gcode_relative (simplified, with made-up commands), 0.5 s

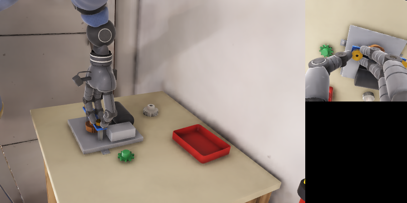R 509 -98 941, -1 0 -100, -47 88 0, 15, tips 0 -20 176, 15 18 177, -15 17 178. Camera 486 -861 1371, 21 88 -43, 98 -19 8

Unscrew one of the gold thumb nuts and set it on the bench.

G91 G1 X1.3 Y2.6 Z0.2 A0.2 B-0.4 C51.8 S0.7
